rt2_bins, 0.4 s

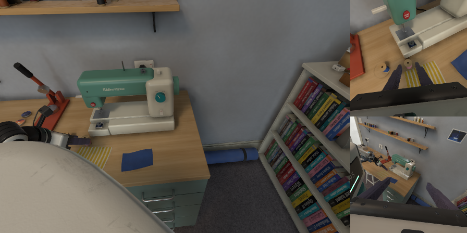R 334 -64 482, 32 84 -44, 95 -31 9, 128. L 227 617 53, 56 26 -79, 42 -91 0, 47. Camera 134 53 585, 57 46 -68, 63 -78 0

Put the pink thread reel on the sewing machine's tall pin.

0 128 128 128 128 128 128 0 142 135 109 128 128 128 161
